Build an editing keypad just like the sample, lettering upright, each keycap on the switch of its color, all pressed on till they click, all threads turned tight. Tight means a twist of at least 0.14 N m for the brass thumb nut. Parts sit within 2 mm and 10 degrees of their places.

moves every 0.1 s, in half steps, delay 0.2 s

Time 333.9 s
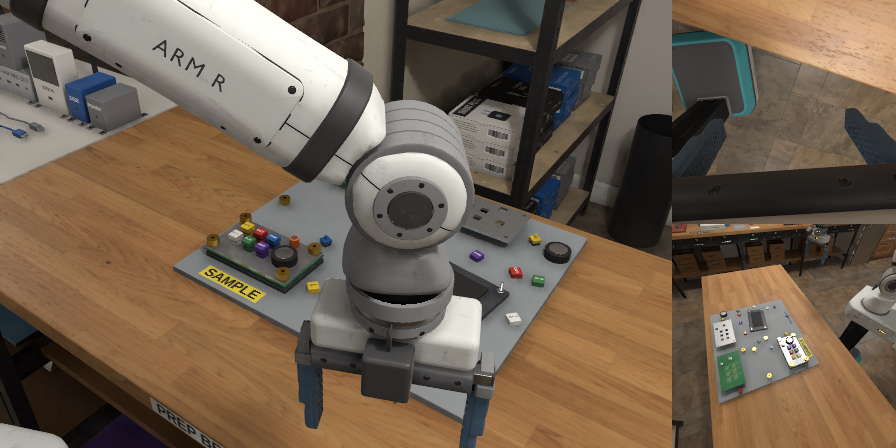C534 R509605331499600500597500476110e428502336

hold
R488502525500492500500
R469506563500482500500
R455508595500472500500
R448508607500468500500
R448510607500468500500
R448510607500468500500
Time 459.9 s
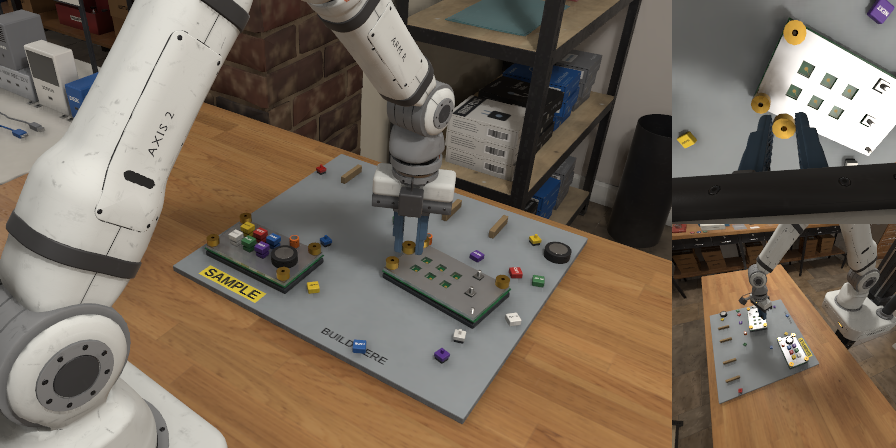C534 R528644443500600500599501487020e481520396

R537494462499394498500
R537492462499394498500
R537492459499396498500
R537492459499396498500
R536494460500396500500
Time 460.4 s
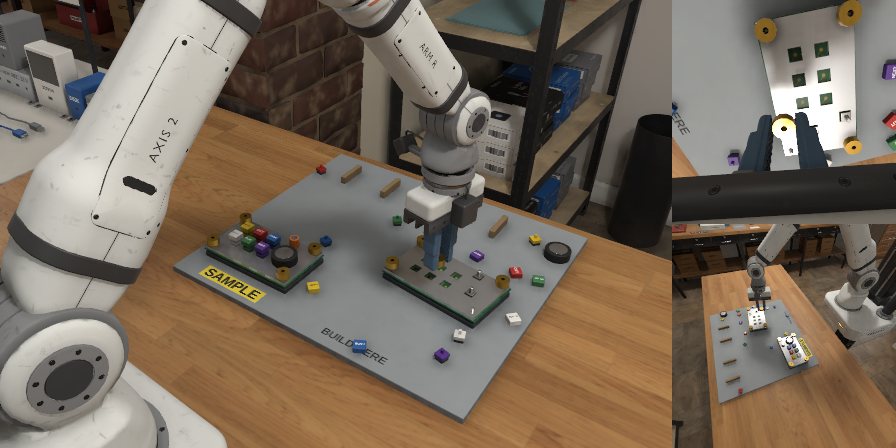C534 R538642433499600500570501572020e484520391

R535496463500398500500
R531508468499410498500
R524518476499430498500
R514518485500460500500
hold
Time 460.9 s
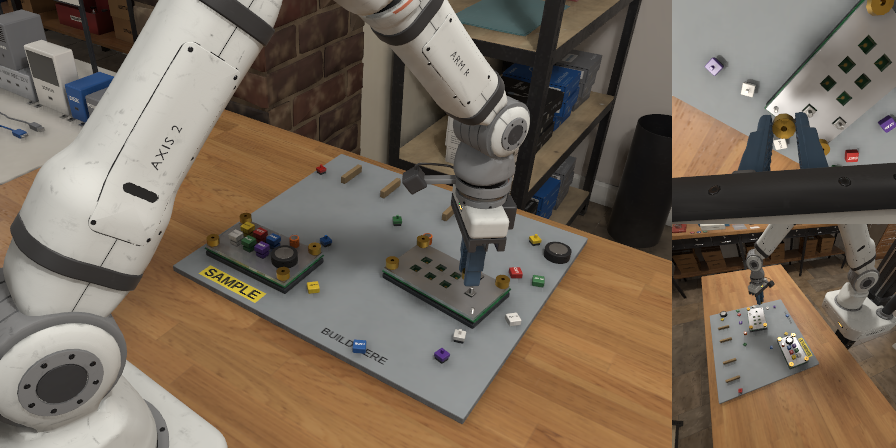C534 R547642422500600499483501598020e490521386

hold
R498498501499500498500
hold
hold
R499518498
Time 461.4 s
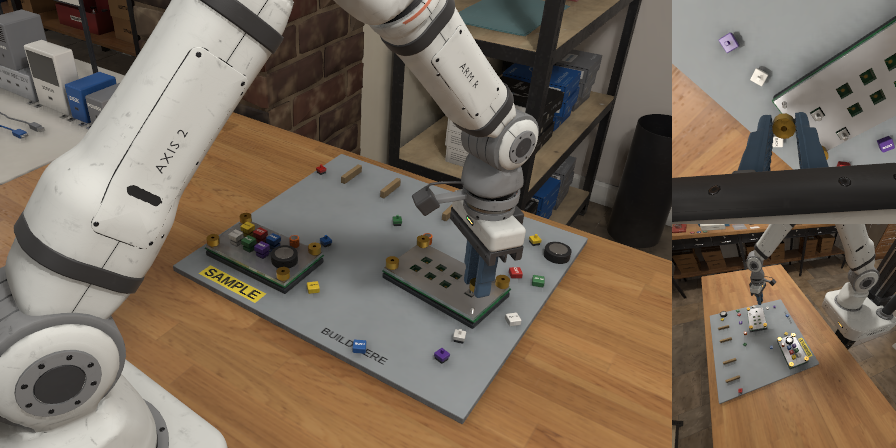C534 R548644421501600499471501596020e490521386

R500536500
R500540500
R500528500
R499516498
R500510500
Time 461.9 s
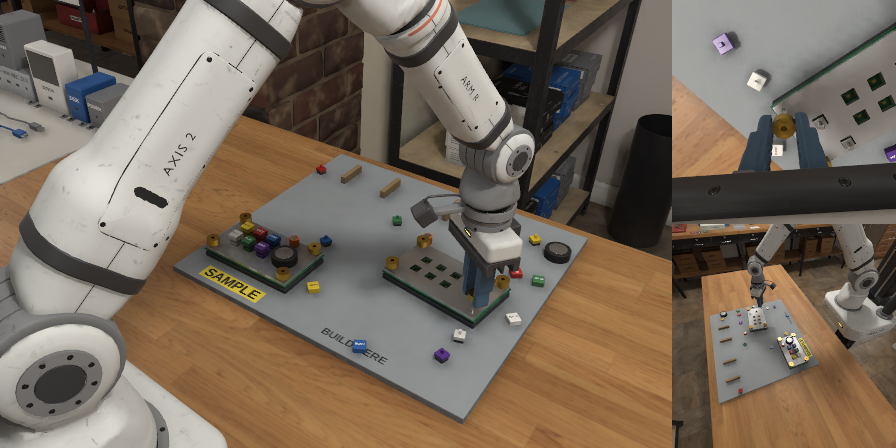C534 R548649421501600499471501596020e493524388

R500508500
R500508500
R500508500
R500506500
R500504500
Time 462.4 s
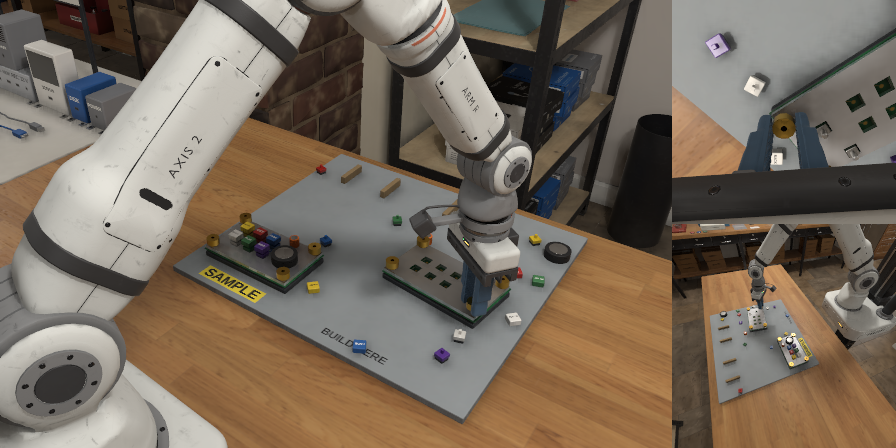C534 R548653421501600499471501596020e494525389

hold
hold
R500502500501548502500
R500502500501598502500
R500502500500624500500
R500502500500626500500
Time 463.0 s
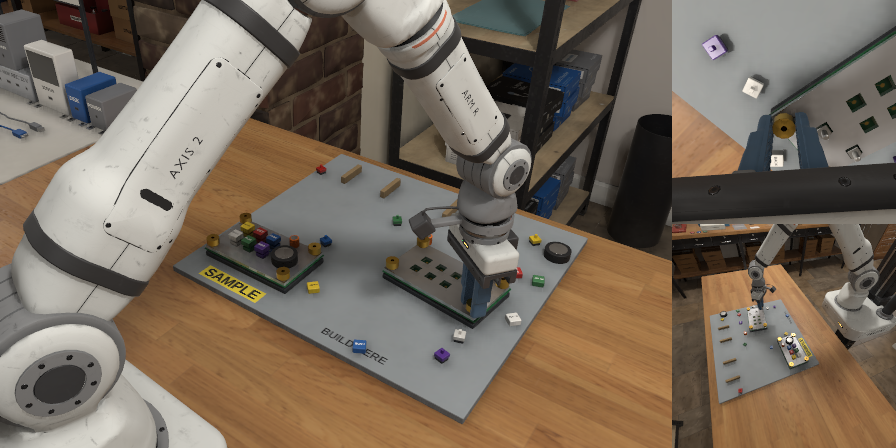C534 R548653421500600499482501598020e495526389

R500502500500626500500
R500502500500626500500
R500502500500626500500
R500502500503626500500
R500502500502626499500
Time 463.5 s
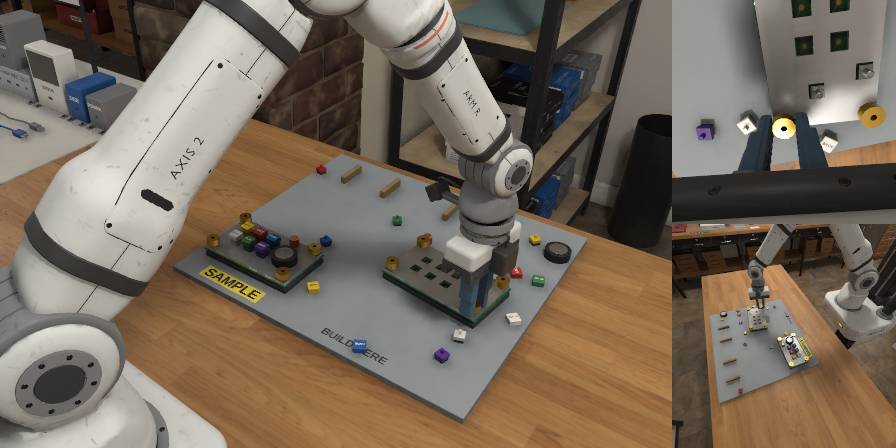C534 R548653421500600499579501561020e495526389

R500502500500626500500
R500502500501624502500
R500502500501624502500
R500502500501626502500
R500502500500626500500
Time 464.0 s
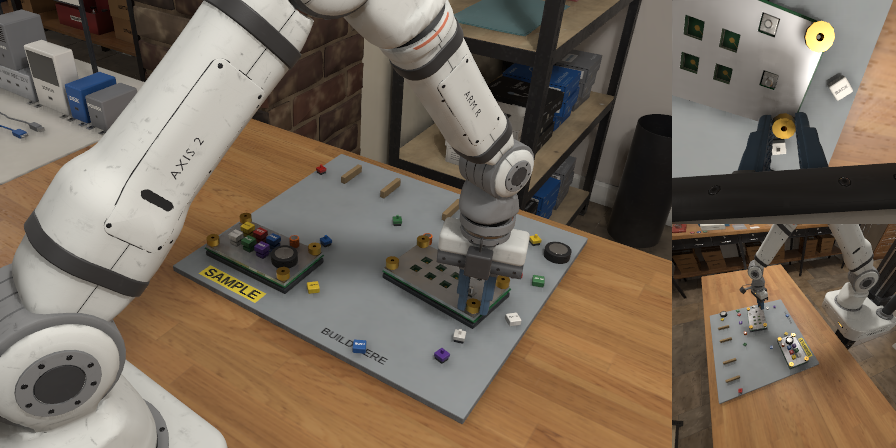C534 R548653421500600500585501447020e495526389

R500502500500626500500
R500502500501626502500
R500502500503626500500
R500502500502624499500
R500502500502624499500
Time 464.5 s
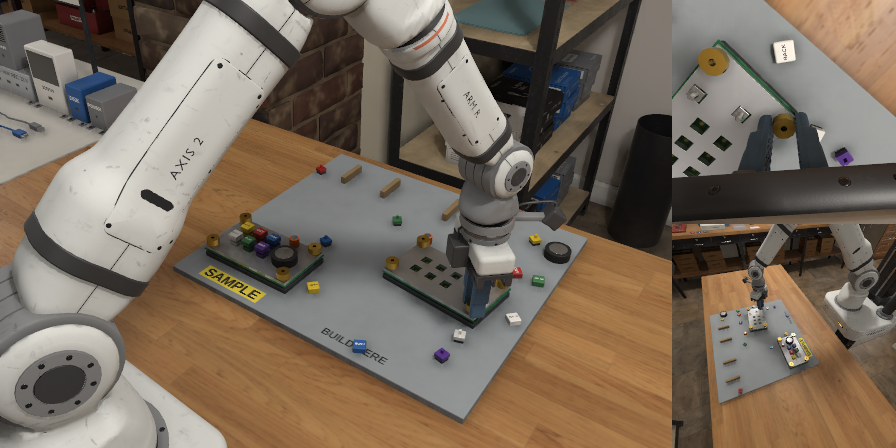C534 R548653421500600500500500400020e495526389

R500502500501626502500
R500502500501626502500
R500502500502626499500
R500502500502624499500
R500500500500624500500
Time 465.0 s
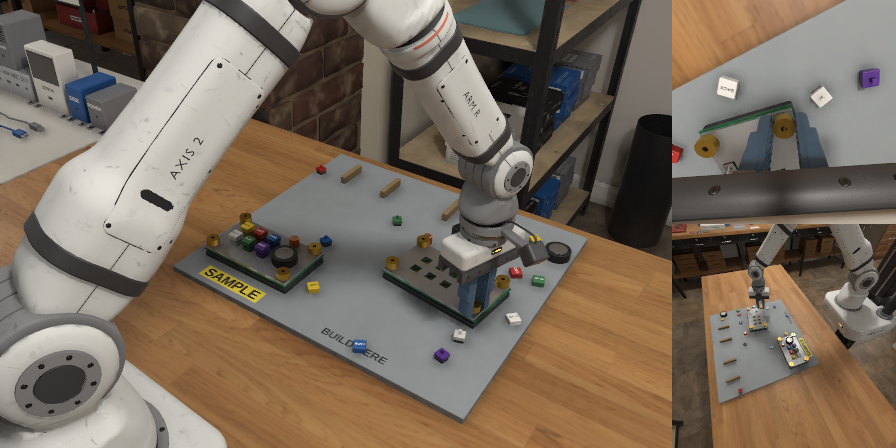C534 R548654421500600500406500465020e495526389

R500500500500626500500
R500500500500618500510
R500500500502576499507
R500500500502530499500
R500500500500506500500
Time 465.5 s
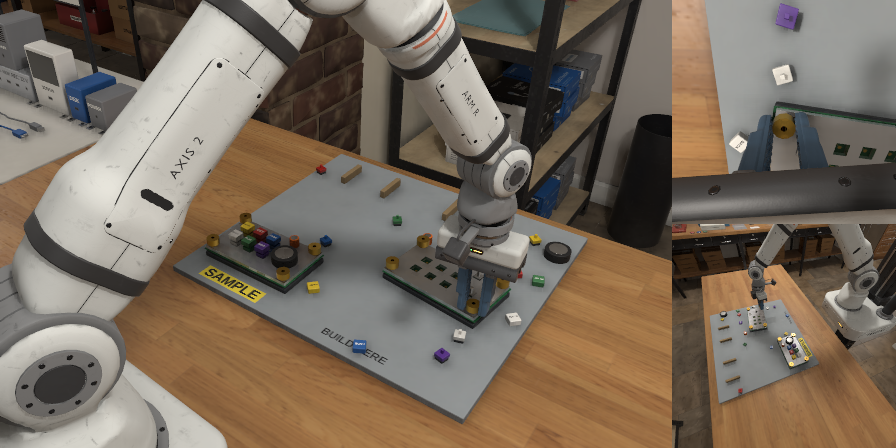C534 R548654421501600499419501558020e495526389

R500500500500492500500
R500500500500452500500
R500500500500410500500
R500500500500386500500
R500500500500380500500
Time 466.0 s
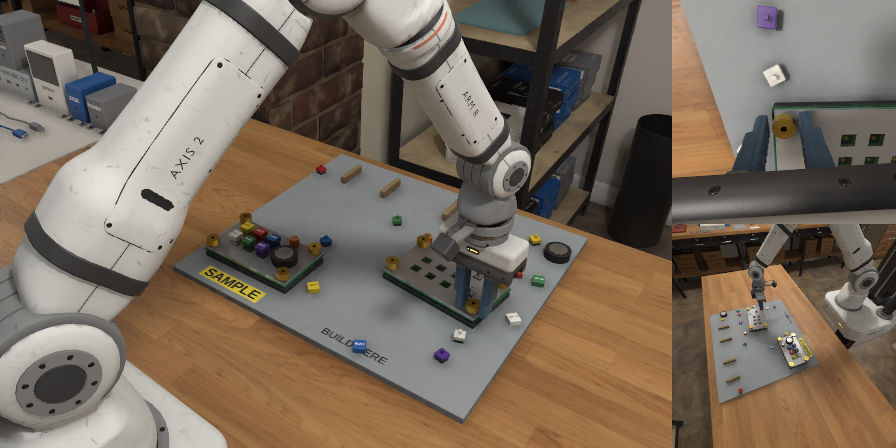C534 R548654421501600500419501559027e495526389

R500500500500380500500
R500498500500382500500
R500500500499382498500
R500500500499380498500
R500500500500380500500
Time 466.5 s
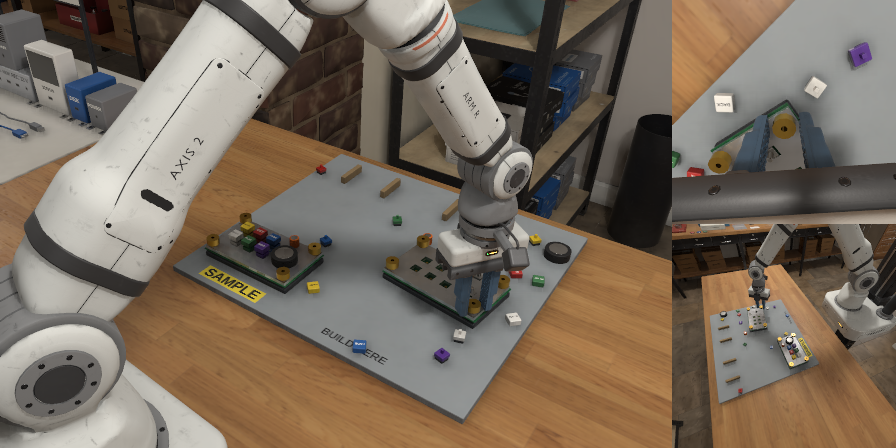C534 R548654421500600501412501452027e495526389

R500500500500380500500
R499500498500380500500
R499500498497380500500
R500498500499382498500
R500500500500382500500
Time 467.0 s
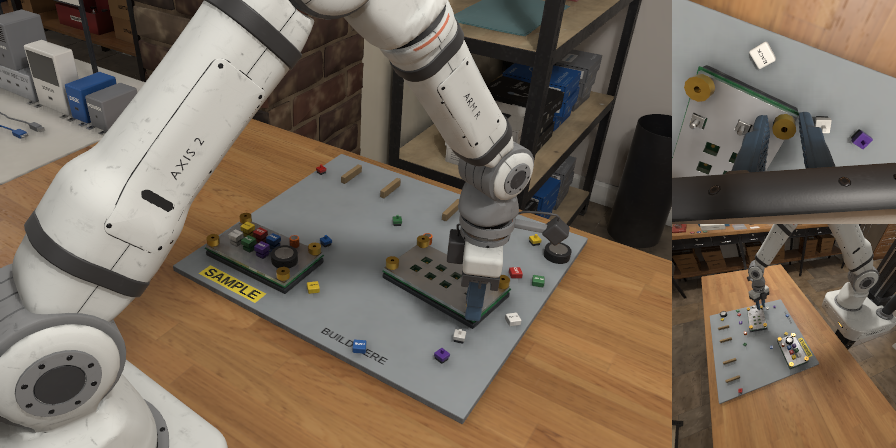C534 R548654421500600501500501400027e495526389

R500500500500380500500
R500500500499380498500
R500500500499380498500
R499498498498380501500
R499500498498380501500
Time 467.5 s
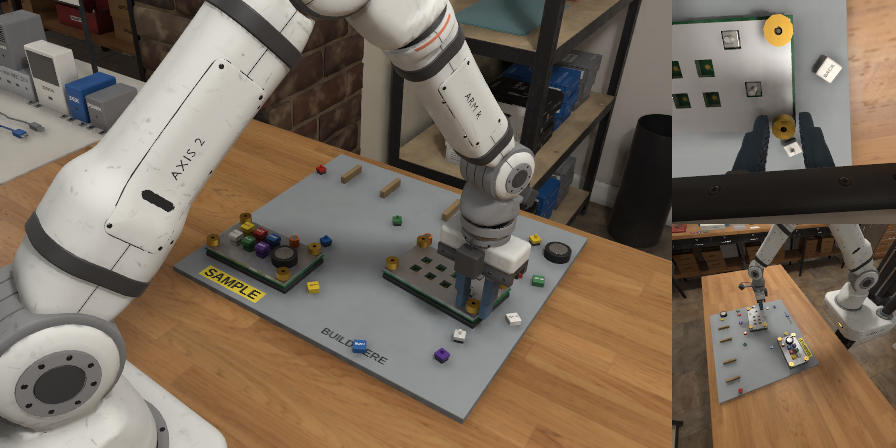C534 R548654421500600500587501450027e495526389

R500500500500382500500
R498500501500382500500
R500498500499380498500
R500500500499380498500
R500500500500380500500
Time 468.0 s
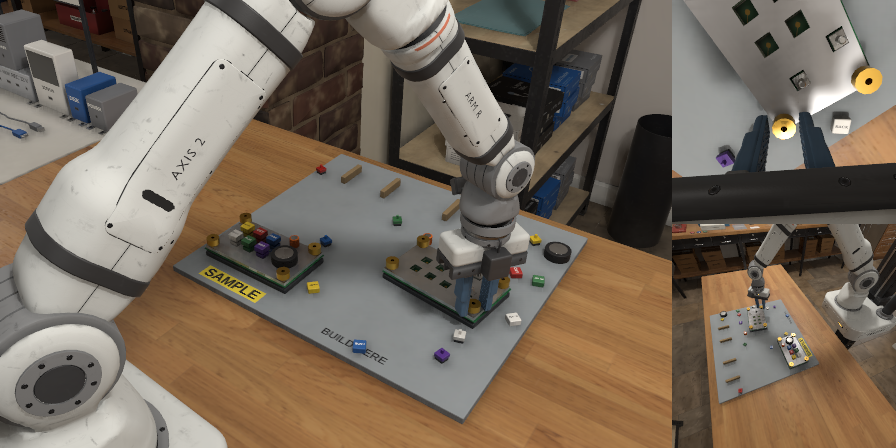C534 R548654421499600499591501542027e495526389

R500500500500380500500
R502500499500388500482
R500500500500428500500
hold
hold
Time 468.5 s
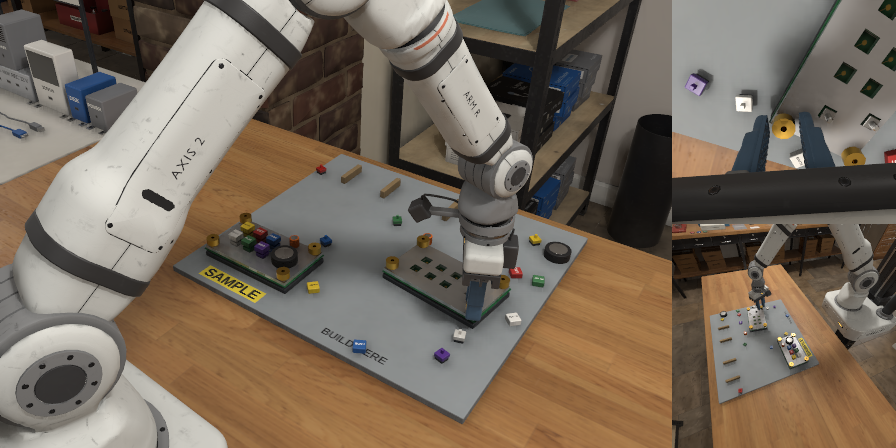C534 R548654421500600499502501600027e495526389

hold
R500498500500500500500
hold
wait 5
R500496500502546499500
R500496500502594499500
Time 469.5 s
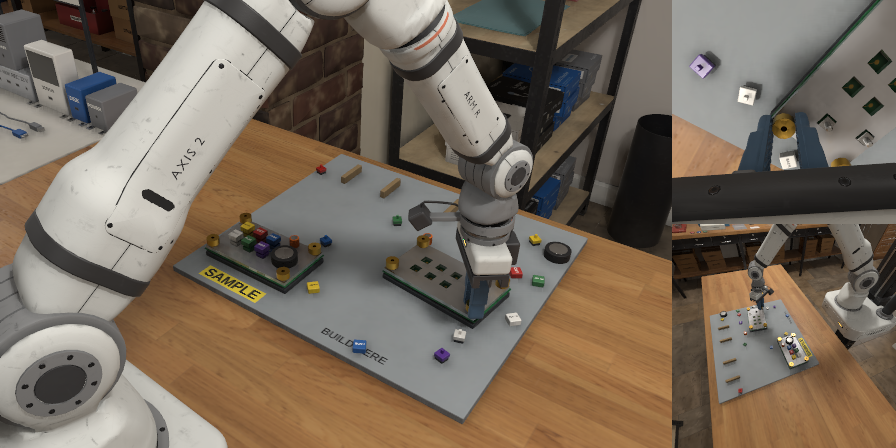C534 R548654421500600499497501600020e495526389

R500496500500618500500
R500496500500620500500
R500496500500620500500
R500496500501618502500
R500496500503618500500
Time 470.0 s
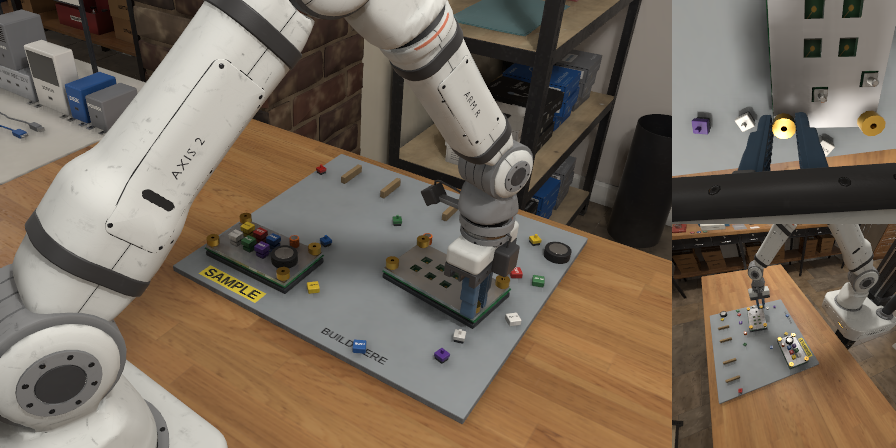C534 R548654421500600499573501569020e495526389

R500496500502620499500
R500496500500620500500
R500496500500620500500
R500496500500620500500
R500496500501620502500
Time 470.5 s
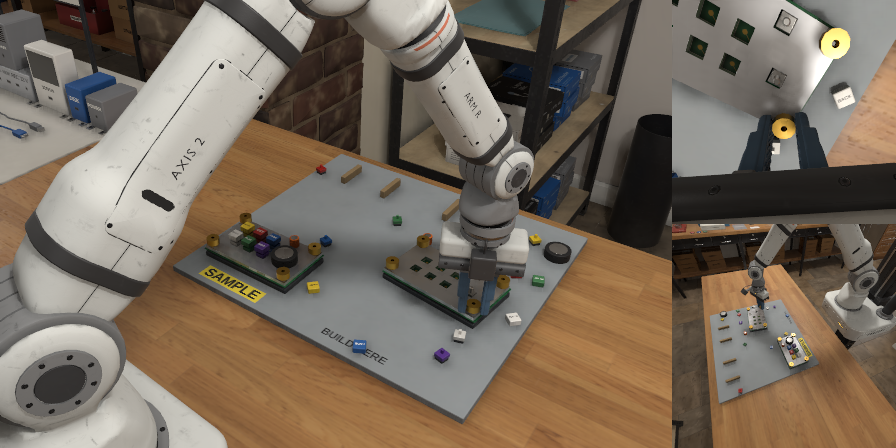C534 R548654421499600500596501471020e495526389

R500496500501620502500
R500496500500618500500
R500496500500618500500
R500496500502620499500
R500496500502620499500
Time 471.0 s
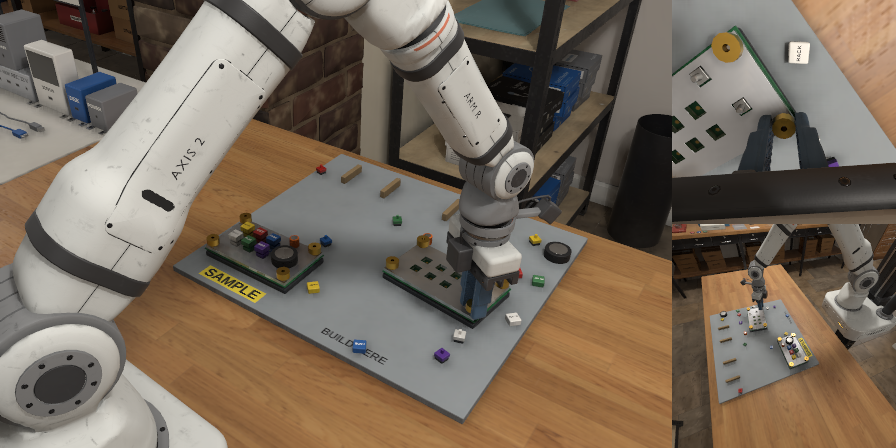C534 R548654421499600500522500402020e495526389

R500496500502620499500
R500496500503620500500
R500496500503620500500
R500496500500620500500
R500496500500618500500
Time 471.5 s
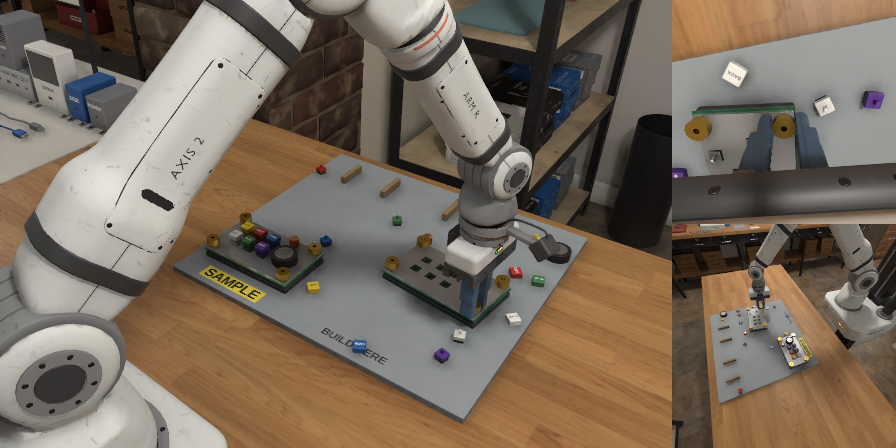C534 R548654421500600501425500433020e495526389

R500496500500618500500
R500496500502620499500
R500496500502620499500
R500496500502612499510
R500496500500572500507
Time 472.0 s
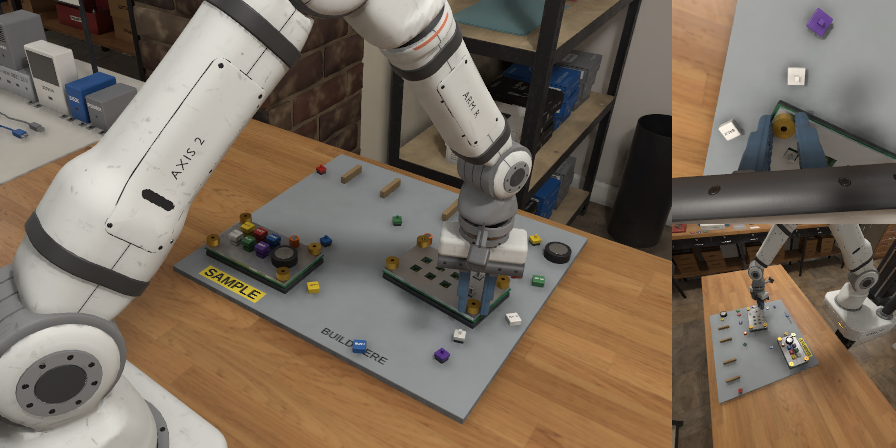C534 R548654421501600500405501532020e495526389

R500496500500530500500
hold
R499502498500492500500
R499500498500452500500
R499500498500410500500
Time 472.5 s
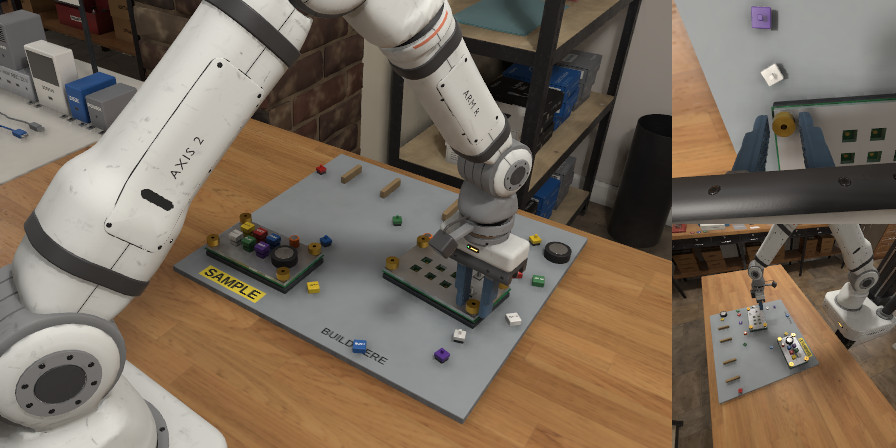C534 R548653421501600500427501569027e495526389

R500500500500386500500
R500500500500380500500
R500498500500380500500
R500498500500380500500
R500500500499382498500
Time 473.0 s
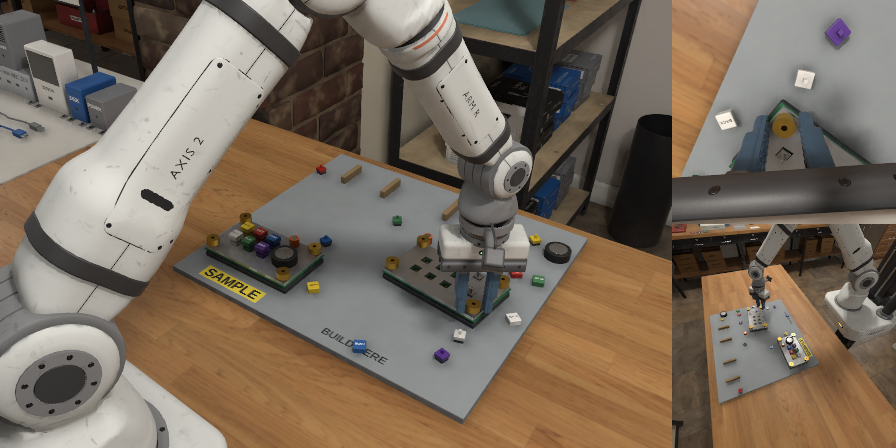C534 R548654421500600500400500491027e495526389

R500500500499382498500
R498500501500380500500
R500498500500380500500
R499500498500380500500
R499500498500380500500
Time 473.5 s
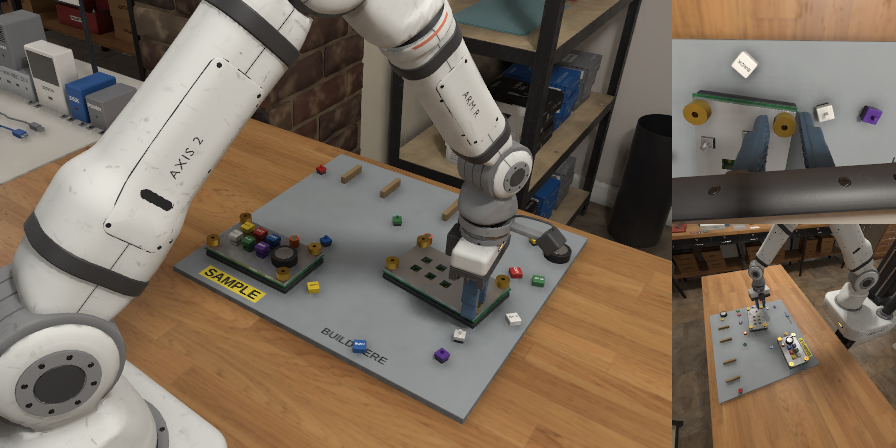C534 R548653421500600501458501409027e495526389

R500500500497380500500
R500500500499382498500
R500500500500382500500
R499498498500380500500
R500498500499380498500
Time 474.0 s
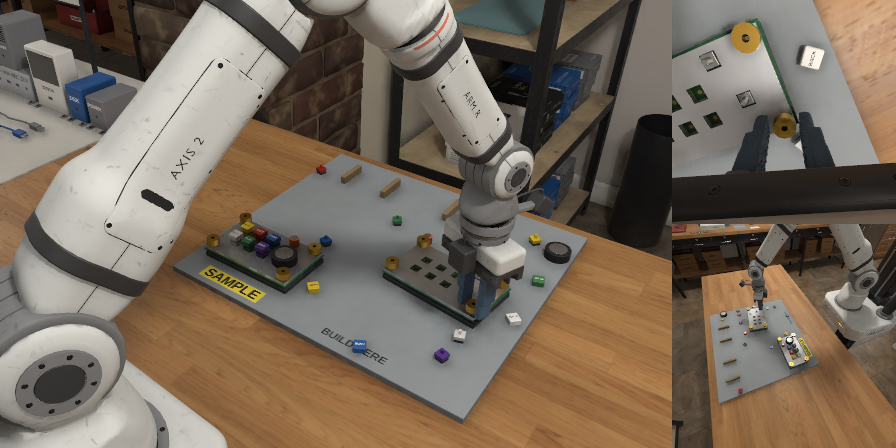C534 R548654421500600501558501419027e495526389

R500500500499380498500
R500500500500380500500
R500500500500380500500
R500500500499382498500
R499500498499382498500
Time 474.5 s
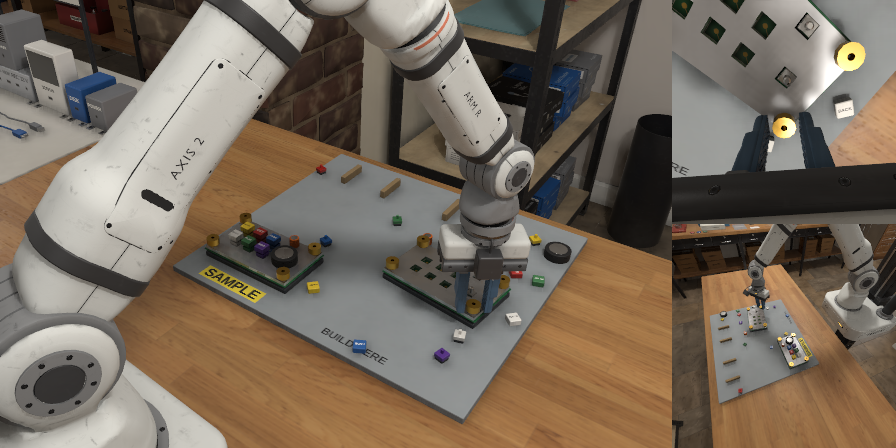C534 R548653421499600500598501522027e495526389

R500500500500380500500
R500498500500380500500
R500500500499380498500
R500500500499388498482
R500500500500428500500
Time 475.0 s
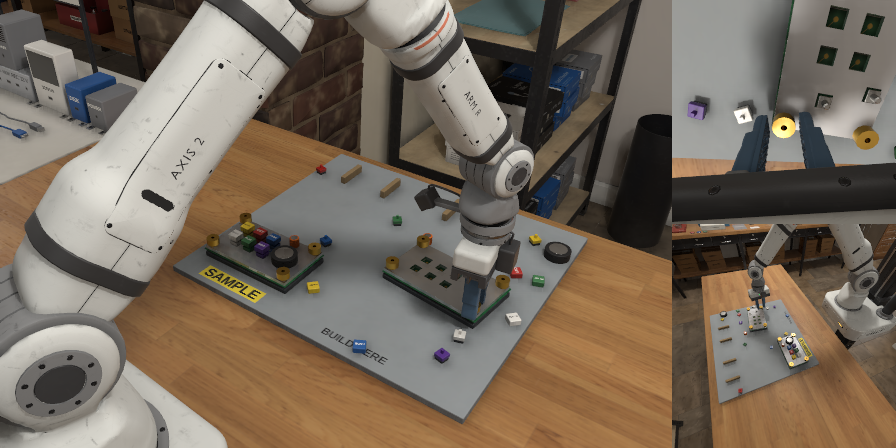C534 R548653421500600500539500592027e495526389

R500498500500472500500
hold
R500498500500500500500
hold
hold
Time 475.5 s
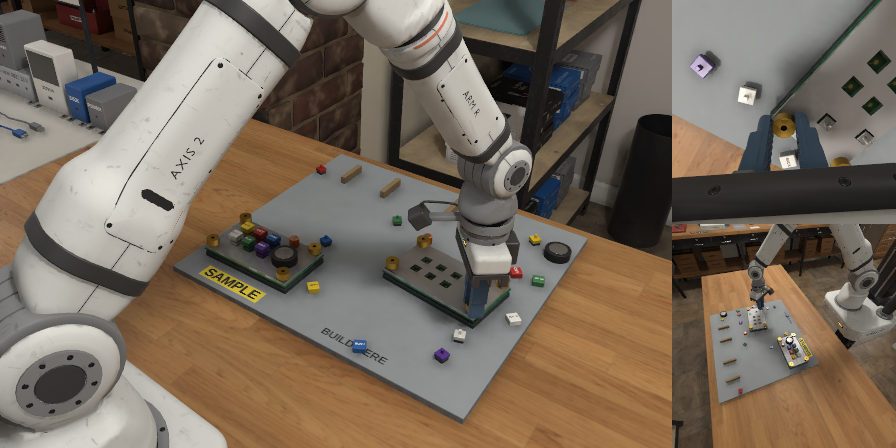C534 R548654421500600499497501600020e495526389

hold
R500498500500546500500
R500498500500594500500
R500498500500618500500
R500498500500620500500
R500498500500620500500
R500498500500620500500
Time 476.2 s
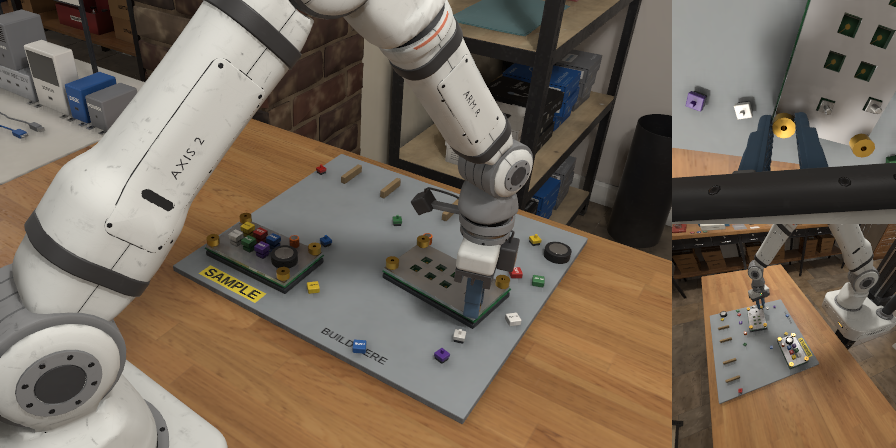C534 R548654421500600499547501588020e495526389

R500498500503618500500
R500498500503618500500
R500498500500620500500
R500498500500620500500
R500498500500620500500
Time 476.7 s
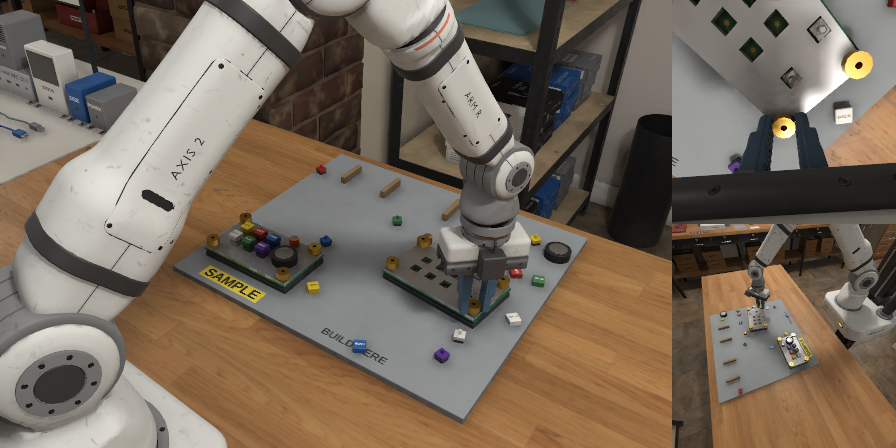C534 R548654421499600500600501492020e495526389

R500498500501620502500
R500498500501620502500
R500498500500618500500
R500498500500618500500
R500498500502620499500
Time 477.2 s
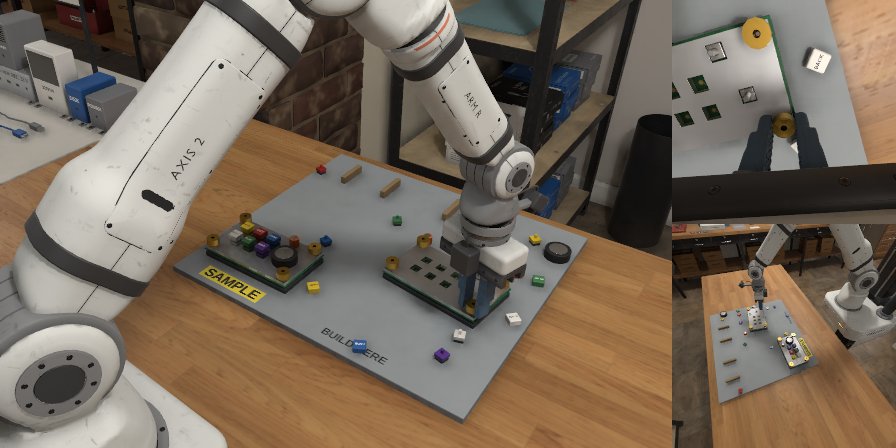C534 R548654421499600500551501414020e495526389

R500498500502620499500
R500498500503620500500
R500498500501620502500
R500498500501620502500
R500498500500618500500
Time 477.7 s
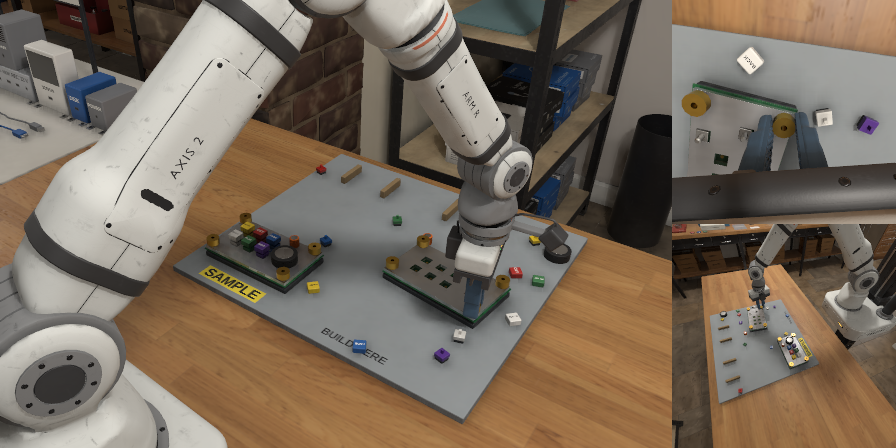C534 R548654421500600500450500413020e495526389

R500498500502620499500
R500498500502620499500
R500498500500620500500
R500498500500620500500
R500498500500612500510
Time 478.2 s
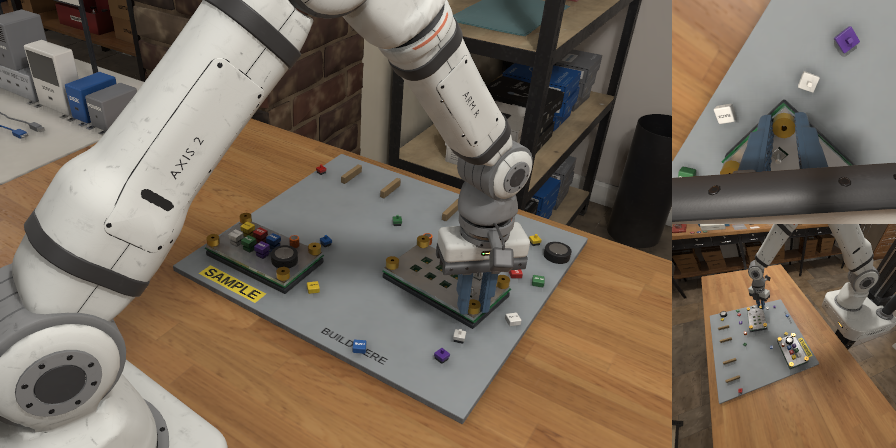C534 R548654421501600500401500512019e495526389

R500498500500572500508
hold
R499500498500504500500
R499500498500492500500
R500500500500454500500
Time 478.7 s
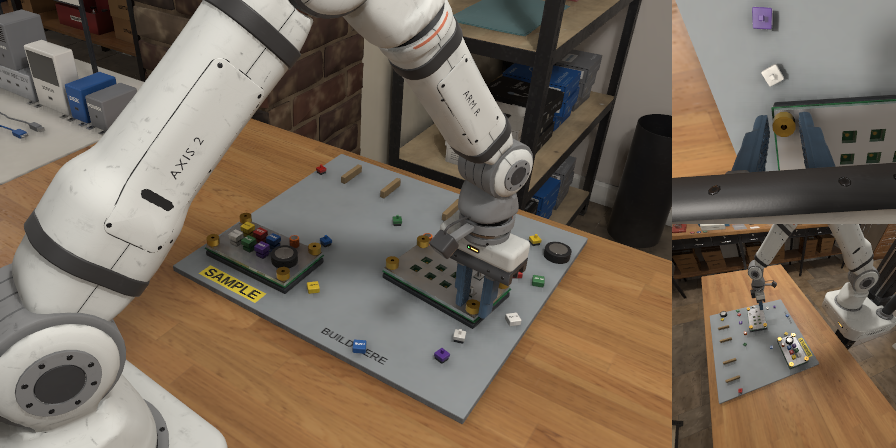C534 R548653421500600500427500569027e495526389

R500500500500410500500
R500500500499386498500
R500500500500380500500
R500498500500380500500
R500500500500380500500
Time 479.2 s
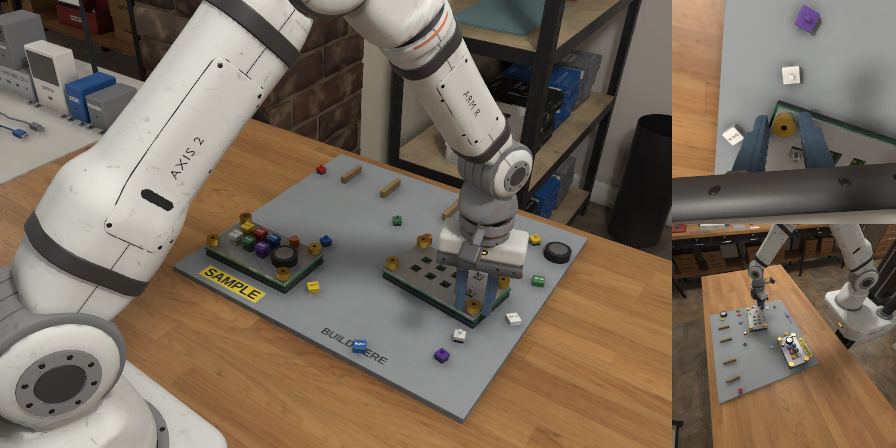C534 R548654421501600500403501523027e495526389

R500500500500380500500
R500500500500382500500
R500498500500382500500
R499500498500380500500
R499500498500380500500
